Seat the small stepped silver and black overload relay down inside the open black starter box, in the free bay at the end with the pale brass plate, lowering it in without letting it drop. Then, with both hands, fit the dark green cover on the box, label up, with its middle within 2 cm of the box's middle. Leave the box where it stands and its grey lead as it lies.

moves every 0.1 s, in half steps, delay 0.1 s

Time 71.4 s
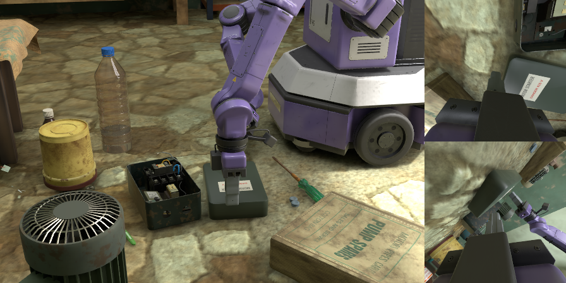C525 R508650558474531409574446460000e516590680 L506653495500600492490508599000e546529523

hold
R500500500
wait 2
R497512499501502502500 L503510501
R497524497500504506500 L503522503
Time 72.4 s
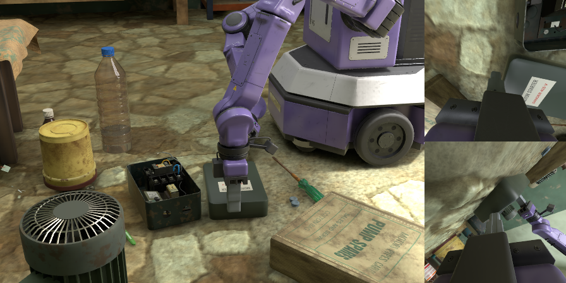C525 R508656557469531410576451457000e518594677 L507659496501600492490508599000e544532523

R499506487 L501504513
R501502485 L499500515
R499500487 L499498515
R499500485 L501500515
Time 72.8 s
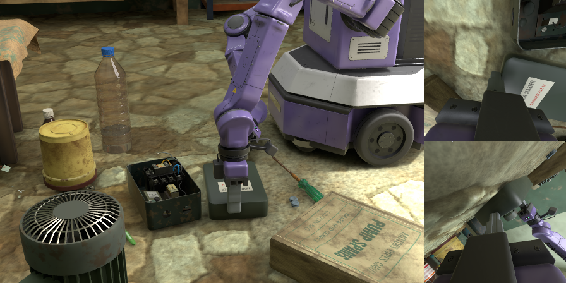C525 R508658555468531410576452456000e519595675 L507660498500600492490508599000e543533524

R497500482 L501500519
R499500479 L502500523
R499500479
L500500522
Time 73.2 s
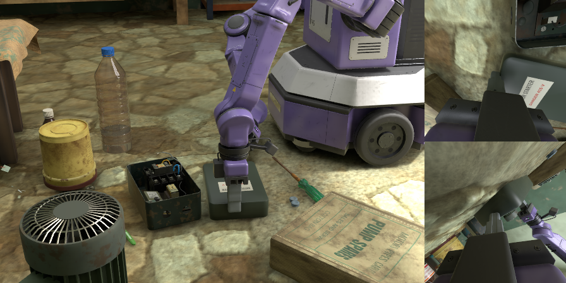C525 R507658554468531411576453456000e519595674 L507660499500600491490509599000e542532526

hold
hold
R499496479 L501496519
R499492479 L501492519
R497478480500498500500 L503478520504496499500
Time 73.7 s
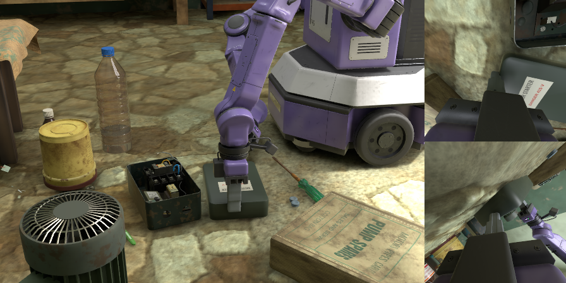C525 R507658554468531411576453456000e519595674 L507660499500600490490510599000e542532526

R494464479499496503500 L506470521506494498500
R496464478 L506472521506494500500
hold
hold
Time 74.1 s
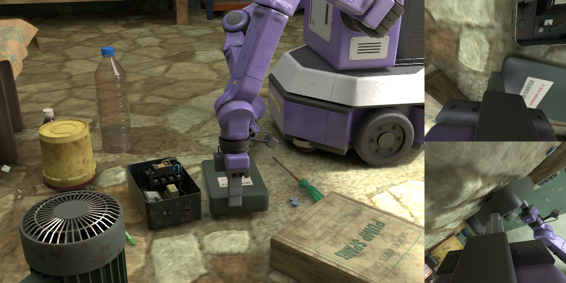C525 R506654555469532411577454456000e517591674 L508656499500599490487510599000e543528527

hold
hold
R500478477496496501500 L503488520506498498500
R498466477497494503500 L506476521506494498500
R493450477498492505500 L509460522506492498500
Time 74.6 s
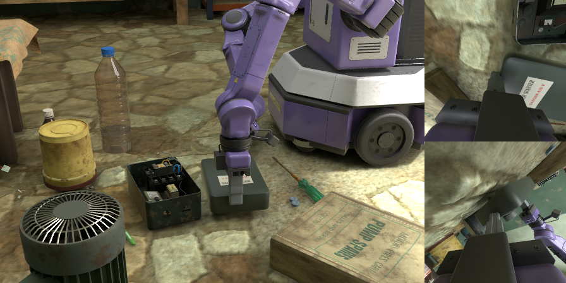C525 R506653555469533411578454457000e516590674 L508655499501599490486510598000e544527528

R489440476499492509500 L510450522506488498500
R484426474500490511500 L512438521507484497500
R479416474501490513500 L512428521507480497500
R468412472501490515500 L502424523507480497500
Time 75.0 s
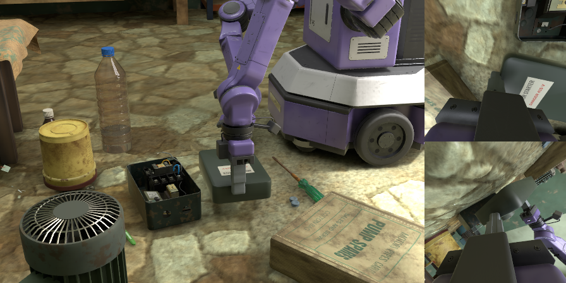C525 R504646555472533410580457459000e514583675 L510647499501599490479510597000e546521530

R457416471501492515500 L487426522507480497500
R443430468501496515500 L464438518507484497500
R432444466501500515500 L444454515507486497500
R420462464501504513500 L426472513
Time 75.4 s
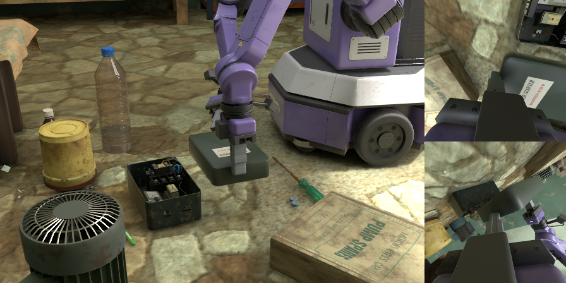C525 R494632553472534410585466460000e511568673 L508634499503600491467510594000e550514533

R414476466502508512500e507500461 L413486512506494498500
R413486467502510510500 L402494512
R413492467502510510500 L397498511506498500500
R413494467501510508500 L397500511
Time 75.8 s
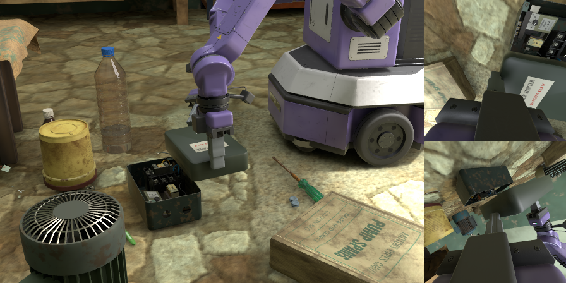C525 R477629551464535414584473454000e512567668 L494631497505599491463510592000e543522534

R416498465501510508500 L399502511506500500500
R425500466500510506500 L406506512
R437506468498508507500 L416510515507500502500
R454508470498504505500 L434514517
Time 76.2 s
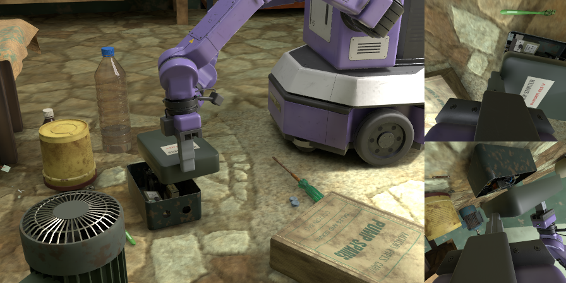C525 R461630549455536418581478446000e514570661 L478632495507599491462511592000e537534533

R470510473497502503500 L451516517505500502500
R490508474 L468512518
R504506477 L480508520
L486504520
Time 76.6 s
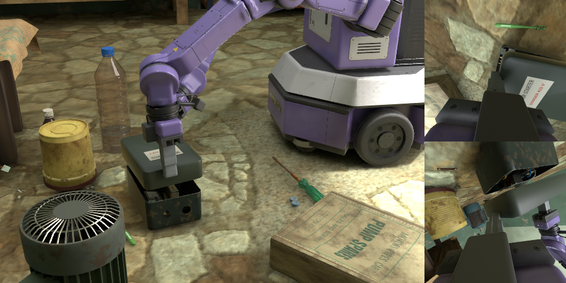C525 R454632548452535420580480443000e517576658 L472635494507599492461510591000e534541533

hold
R517496477
L493498520
hold
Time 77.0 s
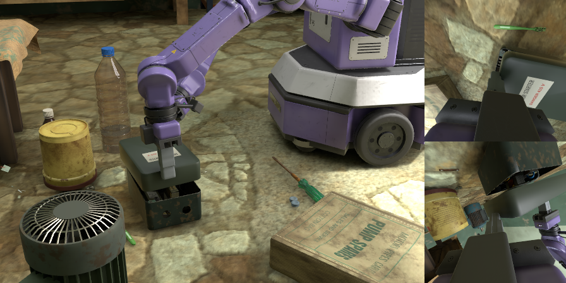C525 R453633548451535420580481443000e517577658 L471636494506599491461510591000e534542533

hold
hold
R528492472498500501500 L489502517508508503500
R532496473499504503500 L489508515508514505500
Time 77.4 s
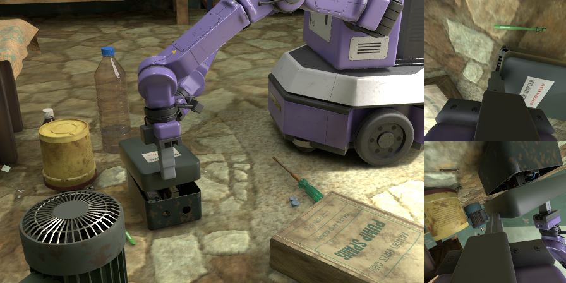C525 R453633548451535420580481442000e517576657 L471636494506599491461510592000e534542533

R531502475499504503500 L489512515
R522510479 L490516519
R517514478 L493516520
R515514477 L493516520
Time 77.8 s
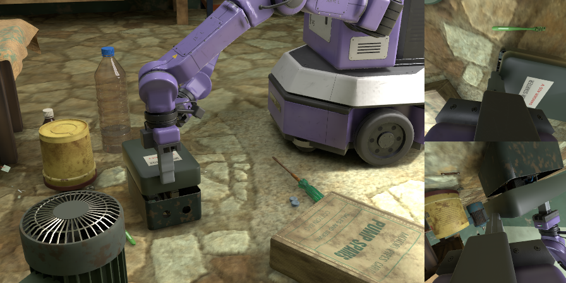C525 R456635548447535423578483439000e517573655 L471639493505600492465509593000e534544532

R514510475 L493512520
R516506475 L493508520
R516500470 L496504517
R520496467 L496500512
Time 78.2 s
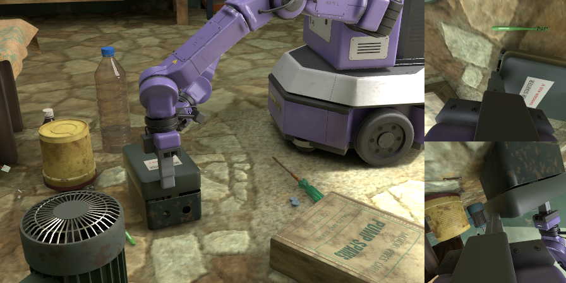C525 R456637547447535423578483439000e518576654 L471641493505600492465509593000e533545531

R521496464 L497498510
R523494464 L497498508
R521494464 L497498510
R520494467 L496498512
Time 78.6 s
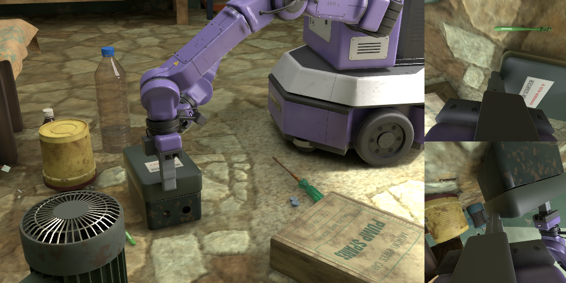C525 R456638545447535423578483439000e519576653 L472641491505600492465509593000e534546530

L495498515505504502500
hold
hold
R517494477
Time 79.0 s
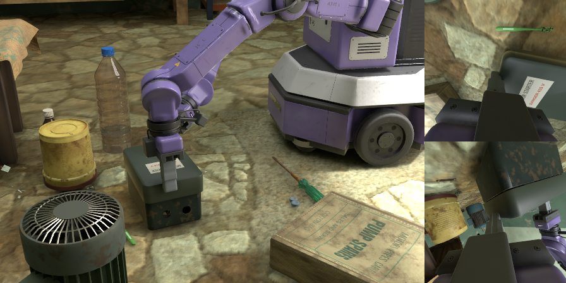C525 R457638544447535423578483439000e520577652 L472641490504600493465508593000e534546530

hold
hold
R515496477496496500500 L491498521
R516500479 L489500521
R517502478 L489504521505506502500
